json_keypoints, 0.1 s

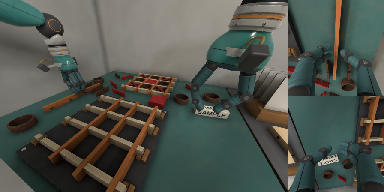R 419 -103 920, 2 9 -100, 25 96 9, 20, tips 0 -19 145, 12 18 147, -12 18 147. L 544 379 853, -1 -5 -100, 30 95 -5, 20, tips 0 19 145, 12 -18 147, -12 -18 147. Base. Head 10 30. Camera 197 15 1058, 85 15 -50, 17 -99 0
{"right": {"points": [416.4, -114.2, 1039.8, 414.0, -122.6, 918.5, 423.9, -84.1, 922.2], "thumb": [0.0, -19.0, 145.3], "index": [11.5, 18.0, 146.7], "middle": [-11.5, 18.0, 146.7]}, "left": {"points": [545.0, 385.4, 973.3, 550.5, 398.4, 852.5, 538.2, 360.1, 854.5], "thumb": [0.0, 19.0, 145.5], "index": [11.5, -18.5, 146.7], "middle": [-11.5, -18.4, 146.8]}, "base": [0.0, 0.0, 0.000], "head": [0.170, 0.525]}

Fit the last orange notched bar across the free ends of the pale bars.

{"right": {"points": [416.4, -114.1, 1039.9, 414.1, -122.3, 918.6, 423.9, -84.2, 922.3], "thumb": [0.0, -19.1, 145.3], "index": [11.5, 18.1, 146.7], "middle": [-11.5, 18.1, 146.7]}, "left": {"points": [544.4, 385.3, 964.1, 550.0, 398.5, 843.2, 537.6, 359.9, 845.2], "thumb": [0.0, 18.5, 144.9], "index": [11.5, -18.6, 146.3], "middle": [-11.5, -18.6, 146.4]}, "base": [0.0, 0.1, 0.000]}
